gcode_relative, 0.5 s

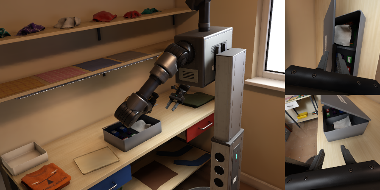R 377 -110 912, 11 81 -57, 99 -13 0, 50. L 399 189 1004, 65 -26 -72, -66 27 -70, 26. Base. Camera -684 1385 1746, 62 -70 -36, -76 -64 -7

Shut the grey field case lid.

T2 G91 G1 X-22.9 Y3.2 Z-62.1 A-0.2 B0.1 C0.0 S29.7
